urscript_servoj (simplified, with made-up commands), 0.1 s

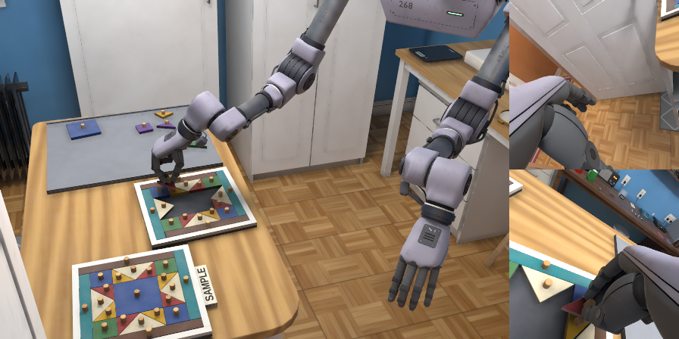R joints 17 16 70 -15 -65 57, 543 -483 69, 0 0 -100, 58 -81 1, 5, tips 15 36 124, 21 58 125, 5 55 125, -11 40 63, -27 38 56. L joints 19 -12 81 -12 -64 2, 594 186 104, 0 0 -100, -100 0 0, 96, tips 15 12 123, 26 -105 124, 5 -106 125, -16 -106 122, -40 -102 103. Torso joints 716. Base. Camera 1418 331 894, -70 -44 -56, -54 84 1
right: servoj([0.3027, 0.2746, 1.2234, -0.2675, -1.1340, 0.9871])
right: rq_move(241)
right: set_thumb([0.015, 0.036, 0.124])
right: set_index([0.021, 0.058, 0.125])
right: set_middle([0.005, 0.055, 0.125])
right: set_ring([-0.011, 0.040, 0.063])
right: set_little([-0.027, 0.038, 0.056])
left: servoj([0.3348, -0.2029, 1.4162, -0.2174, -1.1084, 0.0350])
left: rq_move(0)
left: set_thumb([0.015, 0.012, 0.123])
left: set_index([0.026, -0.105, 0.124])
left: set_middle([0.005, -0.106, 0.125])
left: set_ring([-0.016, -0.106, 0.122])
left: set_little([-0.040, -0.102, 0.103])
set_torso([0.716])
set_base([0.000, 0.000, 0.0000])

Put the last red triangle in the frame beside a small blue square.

right: servoj([0.3336, 0.2499, 1.1810, -0.2592, -1.0687, 0.9076])
right: rq_move(255)
right: set_thumb([0.015, 0.039, 0.123])
right: set_index([0.021, 0.056, 0.125])
right: set_middle([0.005, 0.054, 0.125])
right: set_ring([-0.011, 0.040, 0.062])
right: set_little([-0.027, 0.038, 0.057])
left: servoj([0.3342, -0.2029, 1.4171, -0.2160, -1.1092, 0.0348])
